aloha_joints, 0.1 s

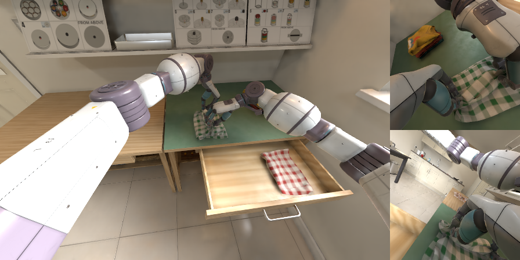R joints 79 51 -48 93 118 -66 -66, 716 -175 851, 1 39 -92, 3 92 39, 0, tips 22 53 151, 30 71 154, 6 69 152. L joints 114 -5 -84 40 90 -78 -42, 872 -171 849, -3 38 -92, -7 92 39, 2, tips 23 -49 151, 30 -71 153, 6 -72 153. Torso joints 373. Base. Head -9 46. Camera 235 -12 1324, 69 -10 -72, -15 -99 0
[1.989, -0.083, -1.462, 0.701, 1.564, -1.363, -0.739, 0.01, 0.023, -0.049, 0.151, 0.030, -0.071, 0.153, 0.006, -0.072, 0.153, 1.379, 0.889, -0.845, 1.622, 2.052, -1.154, -1.146, 0.00, 0.022, 0.053, 0.151, 0.030, 0.071, 0.154, 0.006, 0.069, 0.152, 0.373, 0.000, 0.000, 0.000, -0.150, 0.799]

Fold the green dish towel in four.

[1.982, -0.137, -1.472, 0.627, 1.548, -1.363, -0.765, 0.00, 0.023, -0.058, 0.148, 0.029, -0.066, 0.151, 0.006, -0.070, 0.152, 1.343, 0.894, -0.822, 1.596, 2.083, -1.161, -1.205, 0.00, 0.023, 0.061, 0.148, 0.030, 0.062, 0.151, 0.006, 0.068, 0.152, 0.373, 0.000, 0.000, 0.000, -0.152, 0.799]
